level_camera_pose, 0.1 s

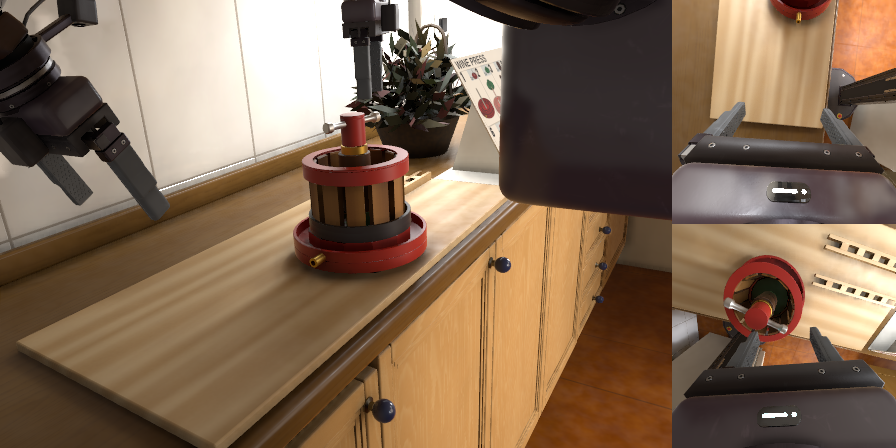R 44 98 845, 0 100 0, 26 0 97, 73. L -225 142 503, 25 89 38, 83 0 -55, 110. Base. Camera 360, -3 35 94, 100 7 0
R511524461500600500526500597073 L444536376525589538583500445110 B500500500

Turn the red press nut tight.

R517524468500600500535500594106 L444536376525589537583500445110
